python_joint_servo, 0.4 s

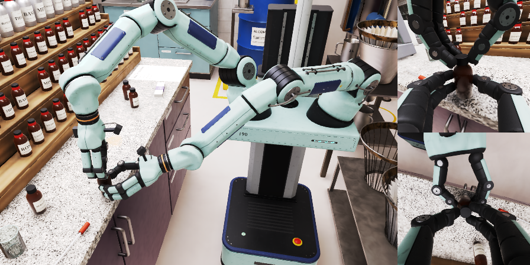R joints 38 32 14 74 -50 80 -52, 576 -590 100, 0 0 -100, 98 19 0, 13, tips 0 -18 176, 15 20 177, -15 15 177. L joints -49 89 2 57 143 28 -89, 575 -580 42, 37 -89 -25, -92 -38 0, 33, tips 0 28 176, 15 -27 178, -15 -28 178. Torso joints 503. Camera 1229 -157 722, -81 -16 -56, -18 98 -1
right.servo_j([0.667, 0.555, 0.243, 1.298, -0.868, 1.389, -0.903])
right.gripper.move(0.013)
right.move_thumb(0.000, -0.018, 0.176)
right.move_index(0.015, 0.020, 0.177)
right.move_middle(-0.015, 0.015, 0.177)
left.servo_j([-0.849, 1.551, 0.029, 0.990, 2.500, 0.490, -1.545])
left.gripper.move(0.033)
left.move_thumb(0.000, 0.028, 0.176)
left.move_index(0.015, -0.027, 0.178)
left.move_middle(-0.015, -0.028, 0.178)
torso.move(0.503)

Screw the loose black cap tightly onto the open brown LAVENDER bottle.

right.servo_j([0.592, 0.543, 0.122, 1.308, -0.788, 1.358, -0.243])
right.gripper.move(0.000)
right.move_thumb(0.000, -0.001, 0.168)
right.move_index(0.015, 0.006, 0.172)
right.move_middle(-0.015, 0.003, 0.172)
left.servo_j([-0.850, 1.553, 0.027, 0.991, 2.502, 0.488, -1.547])
left.gripper.move(0.018)
left.move_thumb(0.000, 0.008, 0.169)
left.move_index(0.015, -0.012, 0.173)
left.move_middle(-0.015, -0.012, 0.173)
